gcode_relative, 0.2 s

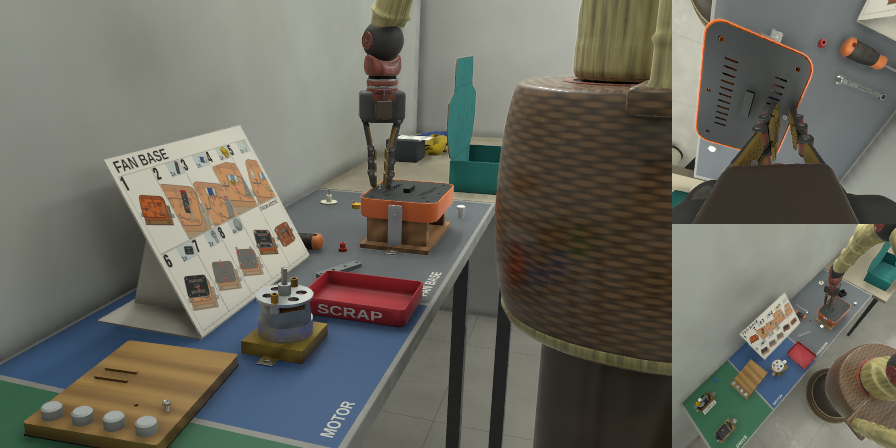R 539 -256 124, 0 0 -100, 84 54 0, 15. Base. Camera -88 995 414, 49 -83 -27, -86 -51 0

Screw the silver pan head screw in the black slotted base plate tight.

G91 G1 X0.4 Y0.6 Z-2.7 A0.1 B0.1 C7.1 S15.4
